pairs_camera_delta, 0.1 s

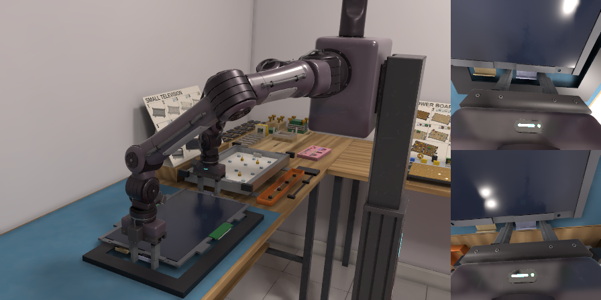R -61 163 1560, -3 95 30, -88 -16 44, 56. L -213 292 1122, -3 96 29, 88 16 -44, 56. Base. Camera 604, 3 -96 -29

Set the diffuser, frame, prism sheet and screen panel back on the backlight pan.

R: position x=+0 y=+0 z=+0 rotation rx=+0.1 ry=+0.1 rz=+0.2 grip=-37 | L: position x=+1 y=+0 z=+0 rotation rx=+0.2 ry=+0.0 rz=+0.0 grip=-40 | base forward=+0 left=+0 turn_left=+0.0
